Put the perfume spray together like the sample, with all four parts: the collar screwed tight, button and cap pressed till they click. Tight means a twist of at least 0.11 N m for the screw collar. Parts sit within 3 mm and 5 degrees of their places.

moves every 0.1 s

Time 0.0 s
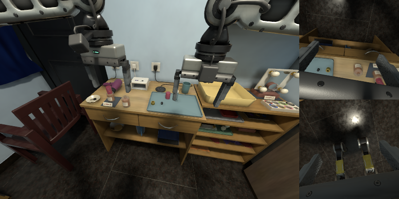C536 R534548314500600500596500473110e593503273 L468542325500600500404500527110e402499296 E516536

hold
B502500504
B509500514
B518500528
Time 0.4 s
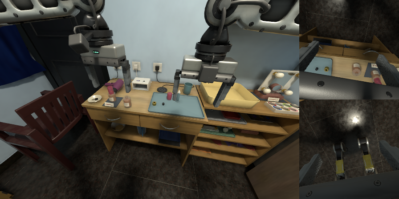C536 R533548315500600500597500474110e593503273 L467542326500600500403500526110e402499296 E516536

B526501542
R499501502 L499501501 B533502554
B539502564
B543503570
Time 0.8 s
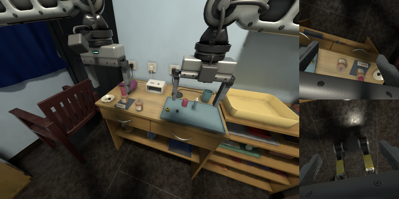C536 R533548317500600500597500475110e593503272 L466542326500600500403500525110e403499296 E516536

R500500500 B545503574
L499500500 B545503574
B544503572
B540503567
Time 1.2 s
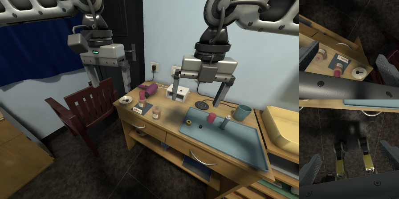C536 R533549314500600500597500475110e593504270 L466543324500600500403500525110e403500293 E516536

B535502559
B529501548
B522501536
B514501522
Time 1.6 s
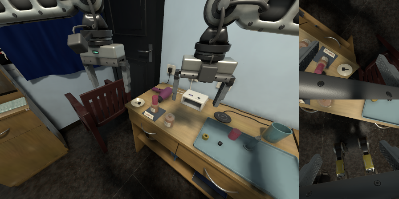C537 R535548313500600500596500473110e593503272 L468542324500600500404500527110e403499294 E516536

L501500499 B505500509
R501500499
hold
hold
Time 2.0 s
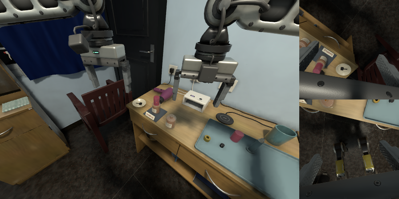C537 R535548313500600500596500473110e593503272 L469542324500600500404500527110e403499295 E516536

L500500501
hold
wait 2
E497500
E478500
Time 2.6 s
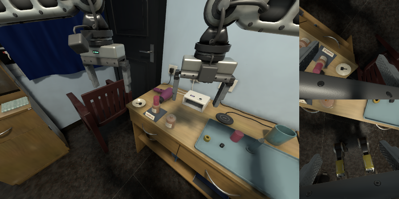C537 R535548313500600500596500473110e593503272 L469542324500600500404500527110e403499295 E515536

E448500
E416500
E396500
E396500
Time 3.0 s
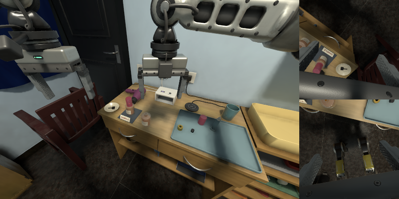C536 R508549319500600500600500501110e576504295 L442544311500600500400500499110e387500265 E496536

E418500
hold
hold
hold
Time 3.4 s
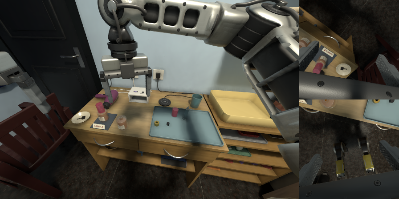C536 R483547318500600500596500528110e554502314 L421541292500600500404500472110e381498233 E483536

hold
hold
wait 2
R506502504500500500460 L508504501501497496483
R514504508500500500460 L518508503502494492500
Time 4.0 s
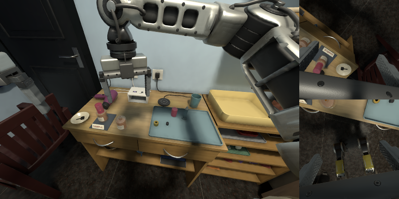C536 R483547318500600500596500529108e554502314 L421542291502600501405502469098e380498232 E483536

R527507515500501500460 L533513505503490485500
R537509522500501500460 L546515506503486479500
R544511526500501500466 L553515506502483474500e495511501
R547511527500501500500 L555513506501483472500e495512501
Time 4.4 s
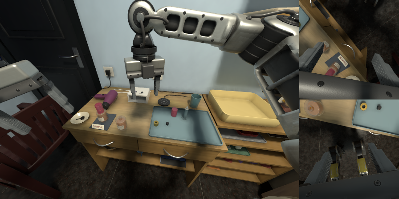C536 R497551326500600500596500528070e568507314 L439548293529595507417529453093e379502233 E483536

R548512527 L554509504499484471500e494515502
R547512527500501499500 L553506502497486470500e494516503
R546512527500502499500 L551503500495487469500
R547512527 L549502498493488469500
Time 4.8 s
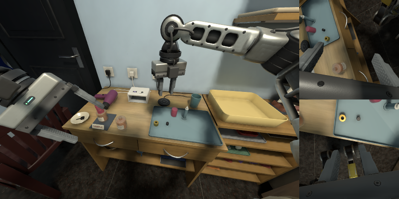C536 R517556338500600500597500526036e583513310 L462551294564575513448556436093e377509235 E483536

R547512528500501500500e528510487 L546504496491489470500
R547511528500501500500 L542509493489490471500
R546513527 L537519493486489473500
R545516526501502499500 L532531497484486476500
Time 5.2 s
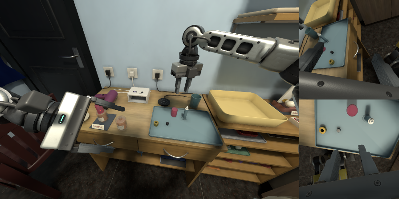C536 R535561348500600500597501525036e594518305 L478554292586549515480560422093e375520239 E483536

R539523522 L523542506484482483500
R531529518500501500500 L513549515486479489500
R521535512500501500500 L504550525489475492500
R513536508 L496548532491471493500e509523519
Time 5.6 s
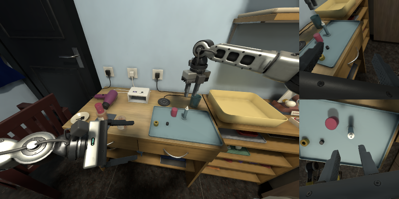C536 R552573357500600500597500523036e598524303 L486575298588533535521540411093e378532248 E483536

R506529503 L487541534493469493500e508529512
R502520501 L481534535495469493500
R499510500 L477527534497469491500
R500503500500501500500 L474522532499469489500
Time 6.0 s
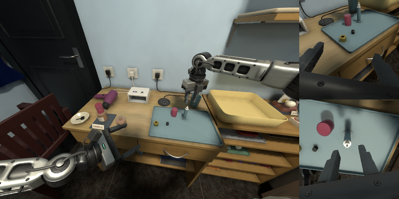C536 R553583358500600500597500523036e599527303 L481589311571529565558529424093e381546251 E483536

L469518527501469487500
L467513523502470486500
L466510519503472485500e508531491
L466508514504475485500e509527492
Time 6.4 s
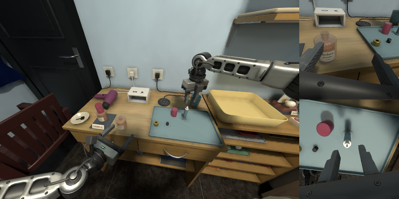C536 R554583358500600500598500522036e599527303 L466596323536515592592512462093e384562247 E483536

L473506508505481487500e507521493
L482503504504487491500
L491501502502493495500
hold
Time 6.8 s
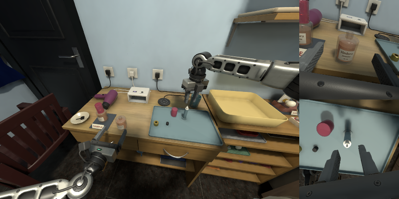C536 R553582358500600500598500522036e599527302 L458598325518507598598500482093e386568245 E483536

L500500500
hold
R499501500 L501500501
R498506499 L501502507
R497511498e500500500 L502503515
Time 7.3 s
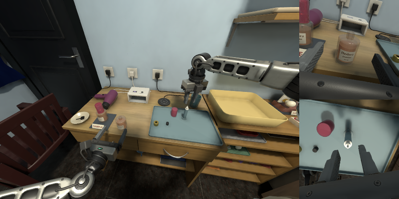C536 R553584358500600500598500522036e599527303 L458598327517507598598500483093e387568246 E483536

R498518498e499500501 L504505524
R498521498e499503501 L506505530
R499520499e500508501 L506504531
R500514500e500505500 L505503529
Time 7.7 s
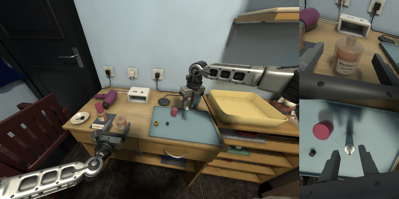C536 R552592357500600500598500522036e599529303 L460600340517506598598500483093e392569252 E483536

R501508500e501502499 L504502524
L503502518
L501499510
R500500500 L500500503
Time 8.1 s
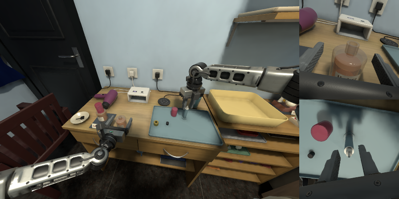C536 R552593357500600500598500522036e599529303 L461600346517507598598500483093e395569257 E483536

hold
hold
R500500500500500500472 L500500500500500500460
L500500500500500500460
L500500500500500500460
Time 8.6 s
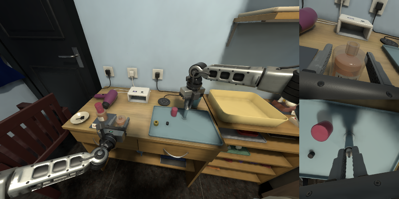C536 R552593357500600500598500522011e599529303 L461600346517507598598500482055e395569257 E483536

L500500500500500500460
L500500500500500500490
R500500500500500500496 L500500500500500500490
R500499500500500500504 L500500500500500500490
R500493500
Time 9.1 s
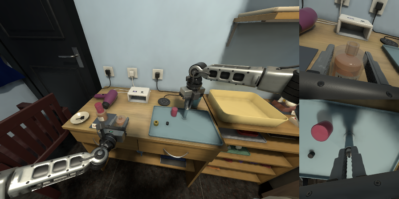C536 R552593357500600500598500522010e599529303 L461600346517507598598500483056e395569257 E483536

R500484500
R500470500 L500501500
R499458500
R494452499
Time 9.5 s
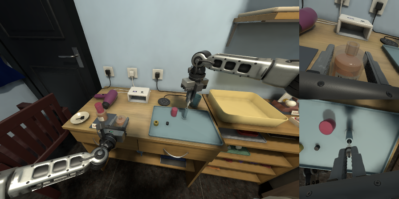C536 R552578357500600500598500522010e599525302 L461600346517507598598500483056e395569257 E483536

R486452498
R472463495
R458477493e478486514
R450490491e473487516
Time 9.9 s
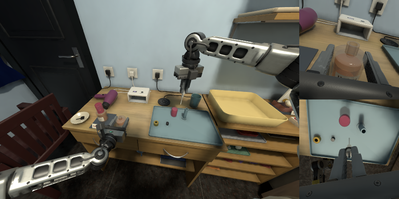C536 R538565355500600500598500522010e593520306 L461601346517507598598500483056e395570257 E483536

R447497491
R446500491
R446500491
R447500490
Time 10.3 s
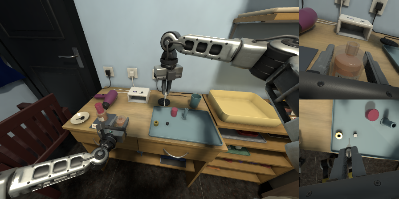C536 R515565351500600500598500522010e579517314 L461601346517506598598500483056e395570257 E483536

R447501490
R447501491
R447500491e456494507
R447500491
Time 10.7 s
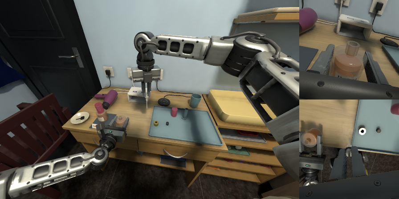C536 R492565347500600500598500522010e560515318 L461601346517506598598500483056e395570257 E483536

R447500491
R447500490
R447501491
R451506492
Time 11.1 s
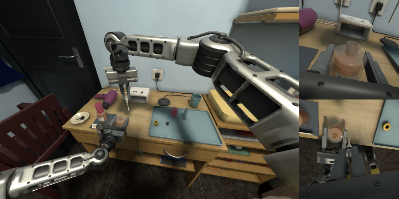C536 R469565343500600500598500522010e539515318 L461601346517506598598500483056e395570257 E483536

R459511493
R475514495
R490514498
R498510501
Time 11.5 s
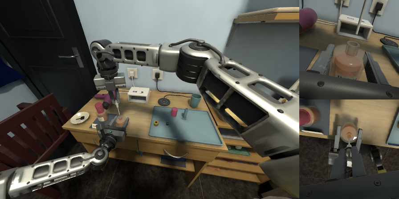C536 R460571341500600500598500522010e528518316 L461601346517506598598500483056e395570257 E483536

hold
hold
hold
R501504499
R501510499
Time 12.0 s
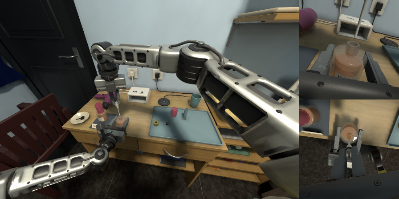C536 R460572341500600500598500522010e528519316 L461601346517506598598500483056e395570257 E483536

R500520500
R500526500
R500528500
R500527500
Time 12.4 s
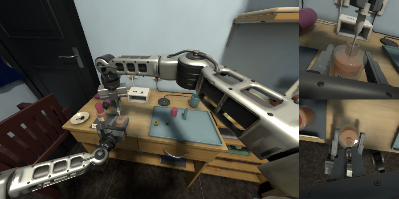C536 R460583341500600500598500522010e528524317 L461601346517506598598500483056e395570257 E483536

R500521500
R500515500
R500511500
R500511500
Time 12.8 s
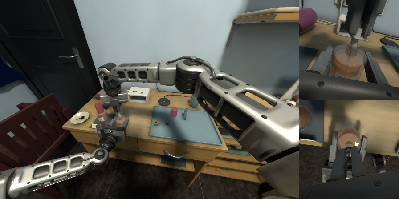C536 R460589341500600500598500522010e528527317 L461601346517506598598500483056e395570257 E483536

R500510500
R500509500
R500506500
hold
hold
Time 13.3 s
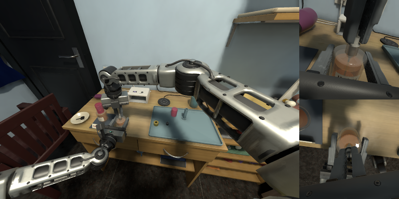C536 R460592341500600500598500522010e528529318 L461601346517506598598500483056e395570257 E483536

R500502500500500500538
hold
hold
R500500501
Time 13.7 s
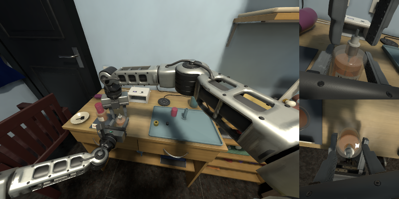C536 R460593341500600500598500522048e528529317 L461601346517506598598500483056e395570257 E483536

hold
hold
R500496500
R500490500
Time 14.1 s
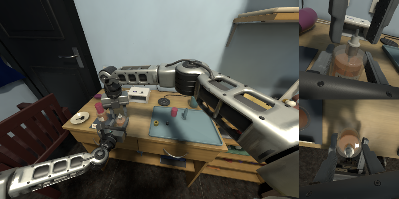C536 R460591341500600500598500522048e528529317 L461601346517506598598500483056e395570257 E483536

R504482500500506500500
R510475501500517500500
R520475503500528500500e520482504
R532483505500537500500e532483505
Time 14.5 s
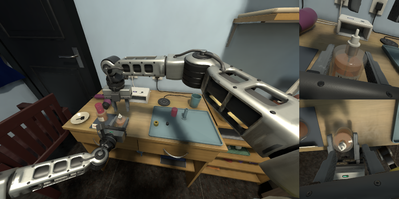C536 R466582342500600500600500492048e533523318 L461601346517506598598500482056e395570257 E483536

R541492506500542500500e541487505
R544498505499544500500
R545500505499544500500
R545501505500543500500
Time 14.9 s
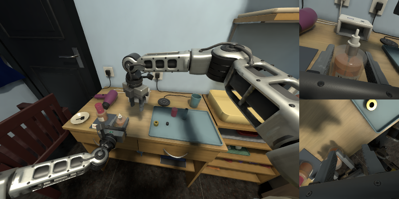C536 R486581344500600500575500434048e551520320 L461601346518506598598500482056e395570257 E483536

R544503506500543500500
R543508506500544500500
R538516505499543499500
R531524504499541499500e522505496
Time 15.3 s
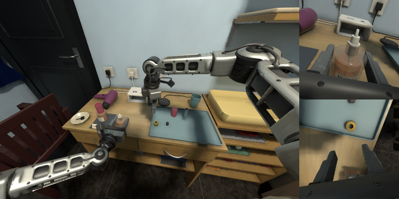C536 R503586346500600500521500402048e567520318 L461601346517506598598500483056e395570257 E483536

R522530503500534500500
R514532502500524500500
R508530501500514500500
R503523501
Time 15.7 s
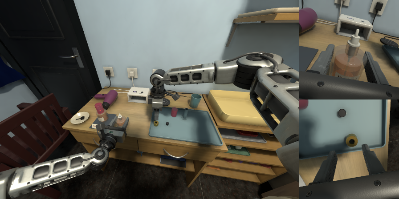C536 R508599347500600500489500401048e572524317 L461601346517506598598500483056e395570257 E483536

R501514500
R500506500500500500500
hold
hold
R499505498
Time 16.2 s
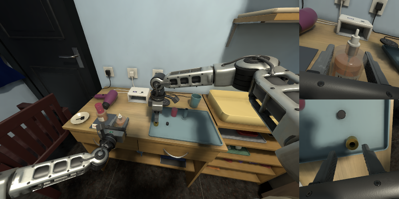C536 R508601347500600500489500401048e571526318 L461601346517506598598500483056e395570257 E483536

R498512496
R498519496
R499522498
R500521499
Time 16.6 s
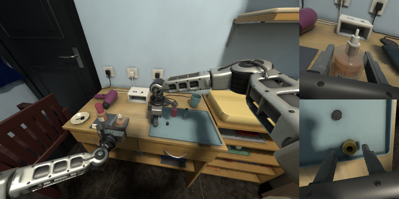C536 R508608346500600500489500401048e570530318 L461601346517506598598500483056e395570257 E483536

R500516500
R500509500
hold
hold
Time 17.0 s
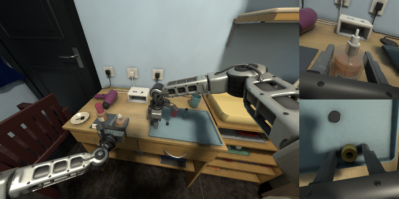C536 R508613345500600500489500401048e570532319 L461601346517506598598500483056e395570257 E483536

hold
R500500500500500500460
R500500500500500500460
R500500500500500500463
hold
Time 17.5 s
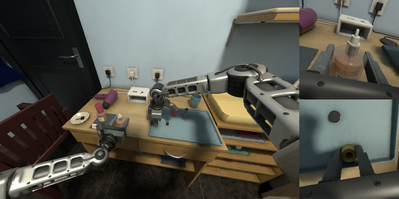C536 R508613345500600500489500401027e570532318 L461601346517506598598500483056e395570257 E483536

R500497500500498500500
R500492500500493500500
R499482500500484500500
R500471500500474500500
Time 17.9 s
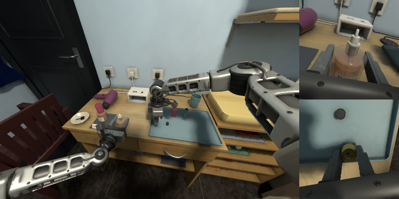C536 R508607345500600500506500400027e570530318 L461601346517506598598500483056e395570257 E483536

R498462500500466500500
R494456500500460500500e499477498
R487455499500456499500e491479500
R477458498500455499500e482483502
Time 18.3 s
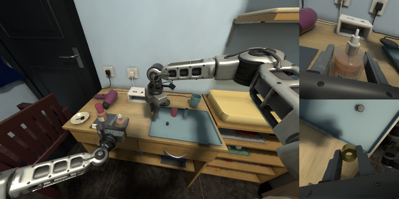C536 R505591345500600501555501416027e570522318 L461601346517506598598500483056e395570257 E483536

R467466497499455500500
R459475497499455500500
R454486496500455500500
R451494495500455500500
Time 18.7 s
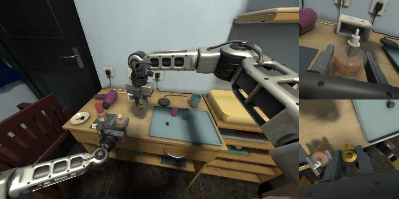C536 R486579343500600500597500476027e556519319 L461601346517506598598500483056e395570257 E483536

R451499495500455500500
R451500496500455501500
R454504496500457501500
R461509496501461501500
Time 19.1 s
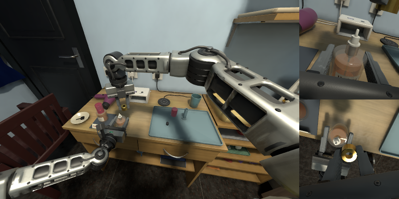C536 R466580342500600499592500539027e536522319 L461601346517506598598500483056e395570257 E483536

R473513497501471500500
R486515499500485500500
R495513501500494500500
hold
